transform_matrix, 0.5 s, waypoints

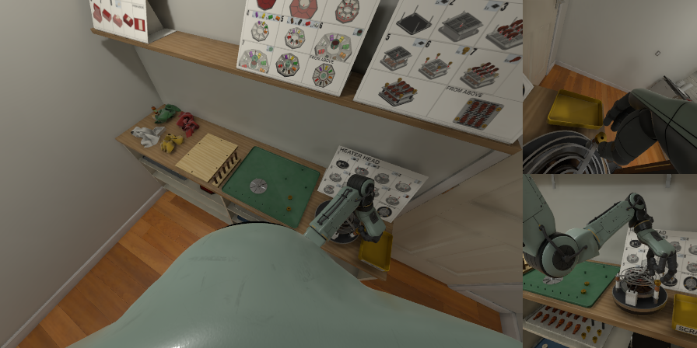R 286 -470 1035, 0 0 -100, -87 -49 0, 32, tips 20 31 149, 31 82 150, 8 82 150, -13 48 79. Base. Camera 101 -7 1807, 56 -5 -83, -10 -100 0
matrix: 0.490 -0.872 0.001 0.286 -0.872 -0.490 -0.001 -0.470 0.001 0.000 -1.000 1.035; gripper: 0.032; thumb: 0.020 0.031 0.149; index: 0.031 0.082 0.150; middle: 0.008 0.082 0.150; ring: -0.013 0.048 0.079
base: 0.000 0.000 0.000

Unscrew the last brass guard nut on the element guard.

matrix: 0.493 -0.870 -0.001 0.286 -0.870 -0.493 -0.002 -0.470 0.001 0.002 -1.000 1.010
